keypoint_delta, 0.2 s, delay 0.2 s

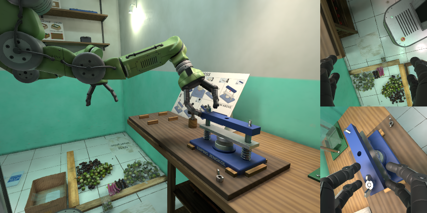R 158 143 566, 42 80 -43, -88 47 0, 45, tips 19 -31 147, 18 30 147, -18 30 147, -18 -30 147. L -314 191 913, 13 99 -9, -97 11 -20, 126, tips 18 74 147, 18 -74 147, -18 -74 147, -18 74 147. Base. Camera 304, 0 23 97, 100 0 0

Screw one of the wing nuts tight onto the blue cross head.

R460504486508492498501499497i500500500m500499500r500500500 L500500499501500501501500501 B500500500
